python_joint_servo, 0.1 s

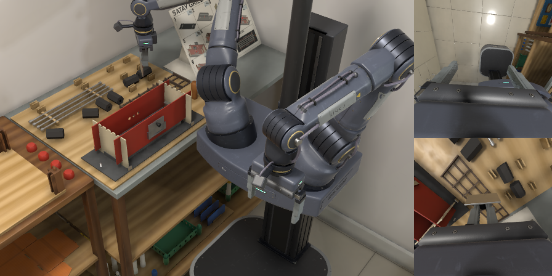R joints -13 -42 -77 104 -52 70 -20, 5 -584 152, 1 -1 -100, -60 -80 0, 13. L joints -11 6 -1 103 -20 76 17, 385 222 276, 0 0 -100, 0 -100 0, 110. Torso joints 528. Base. Camera 1134 625 1178, -59 -48 -64, -64 77 2
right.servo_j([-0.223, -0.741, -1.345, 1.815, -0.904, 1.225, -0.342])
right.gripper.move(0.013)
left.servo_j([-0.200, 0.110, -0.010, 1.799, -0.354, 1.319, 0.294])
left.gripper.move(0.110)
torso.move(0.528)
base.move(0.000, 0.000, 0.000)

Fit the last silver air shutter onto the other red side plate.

right.servo_j([-0.258, -0.767, -1.264, 1.873, -0.941, 1.272, -0.577])
right.gripper.move(0.000)
left.servo_j([-0.201, 0.109, -0.010, 1.796, -0.353, 1.322, 0.294])
torso.move(0.527)
